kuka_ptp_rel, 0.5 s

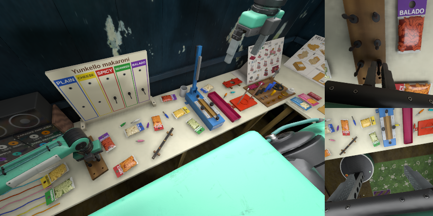R joints 14 112 7 119 119 -97 30, 394 -442 520, 0 0 -100, 1 -100 0, 110. L joints 56 41 -87 108 59 -80 -112, 487 176 54, 0 0 -100, -1 -100 0, 12. Torso joints 700. Base. Camera 135 -22 746, 57 -28 -78, -43 -90 1

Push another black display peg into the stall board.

R: PTP_REL {A1 -0.10, A2 0.04, A3 0.06, A4 -0.03, A5 0.02, A6 0.04, A7 -0.01}
L: PTP_REL {A1 -0.73, A2 -0.35, A3 -0.35, A4 -1.02, A5 -0.72, A6 0.90, A7 -0.26}
